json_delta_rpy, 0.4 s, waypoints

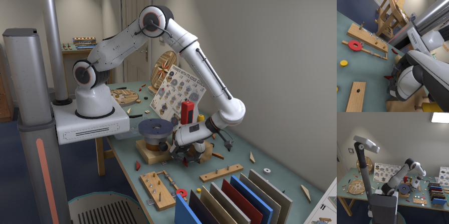R 340 -319 844, 3 23 -97, -88 47 8, 0, tips 24 49 154, 26 79 157, 9 62 97, -14 59 86, -31 57 78. Base. Camera -112 -1015 1434, 43 80 -41, 89 -45 4

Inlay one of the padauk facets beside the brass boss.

{"arm": {"position": {"x": -11.2, "y": 40.7, "z": 136.2}, "rotation": {"roll": 0.3, "pitch": 0.1, "yaw": 3.6}, "thumb": {"thumb_x": 0.2, "thumb_y": 2.3, "thumb_z": -1.3}, "index": {"index_x": 0.7, "index_y": -2.7, "index_z": -1.5}, "middle": {"middle_x": -0.1, "middle_y": 0.0, "middle_z": -0.2}, "ring": {"ring_x": -0.1, "ring_y": 0.2, "ring_z": -0.4}, "little": {"little_x": 0.4, "little_y": 0.0, "little_z": 0.0}}, "base": {"forward": -0.1, "left": 0.0, "turn_left": 0.0}}
